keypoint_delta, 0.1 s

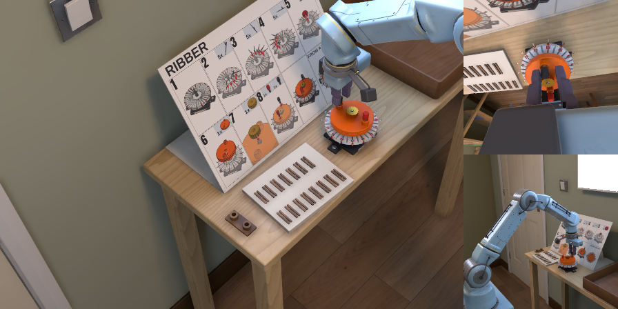R 140 1029 1001, 0 100 1, 71 0 70, 22. Camera 1887, -6 77 64, 100 8 0

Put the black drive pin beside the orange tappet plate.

R499489498472500472529500528
